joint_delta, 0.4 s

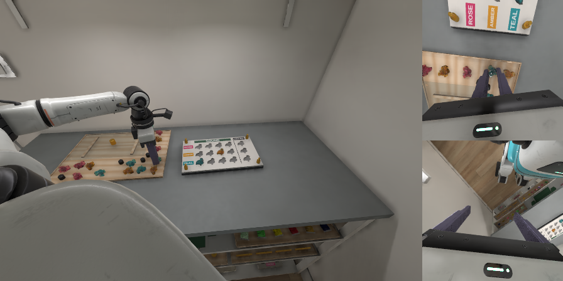R joints -8 136 51 107 -33 103 -131, 292 -231 383, 0 0 -100, 0 100 0, 128. L joints 101 101 -108 108 -94 84 -19, 308 529 25, 0 0 -100, -45 -89 0, 23. Torso joints 324. Base. Head 43 39. Camera 133 58 484, 57 53 -63, 68 -73 0

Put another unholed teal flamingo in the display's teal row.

L507502527504509533500477 B500500500
